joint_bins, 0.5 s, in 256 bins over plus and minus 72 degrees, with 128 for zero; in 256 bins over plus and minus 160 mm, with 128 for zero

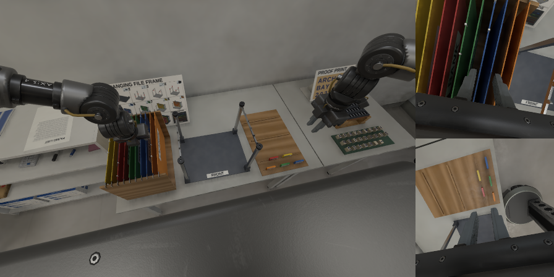R joints 103 75 -114 116 -78 -2 41, 385 -492 344, 0 0 -100, -100 1 0, 24. L joints 97 23 -126 115 -56 -28 -2, 511 189 281, 34 0 -94, 1 -100 0, 31. Torso joints 935. Base. Head -12 59. Camera 116 -14 857, 50 -11 -86, -21 -98 0

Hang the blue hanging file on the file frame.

128 128 128 128 128 128 128 56 119 128 130 122 129 123 122 73 130 128 128 128 128 128
